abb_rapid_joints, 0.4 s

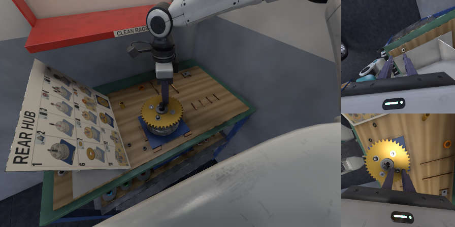R joints 122 28 -127 96 118 -69 162, 476 -155 146, 0 0 -100, 94 -33 0, 26. L joints 110 73 -91 112 108 -102 -63, 376 332 224, -3 -10 -99, 97 -25 0, 36. Torso joints 339. Base. Head -24 52. Camera 139 -30 501, 57 -25 -79, -40 -92 0
T_ROB_R: MoveAbsJ [122.4,28.0,-127.4,96.2,118.2,-68.7,162.4], vmax, fine, tool0;
T_ROB_R: g_MoveTo 25.9;
T_ROB_L: MoveAbsJ [110.4,73.3,-91.1,112.5,108.3,-102.1,-62.5], vmax, fine, tool0;
T_ROB_L: g_MoveTo 36.0;
Set_torso [339.1];
Set_base [0.0,0.0,0.0];
Set_head [-23.8,51.8];

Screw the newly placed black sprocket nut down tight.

T_ROB_R: MoveAbsJ [120.6,29.1,-124.4,96.2,116.1,-70.8,137.8], vmax, fine, tool0;
T_ROB_L: MoveAbsJ [110.6,73.2,-91.0,112.4,108.4,-102.3,-62.5], vmax, fine, tool0;
Set_torso [337.3];
Set_base [-0.1,0.0,0.0];
Set_head [-23.7,51.8];
